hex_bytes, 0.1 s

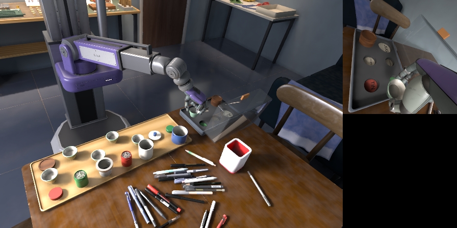R 171 597 750, -1 100 0, 99 1 -14, 44, tips 15 17 122, 24 76 123, 6 76 123, -8 28 66, -16 31 57. Base. Camera 682, 7 64 76, 99 -10 0

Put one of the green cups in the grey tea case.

880934807800800800B07800800800800800800800800800800800800800800800800800800
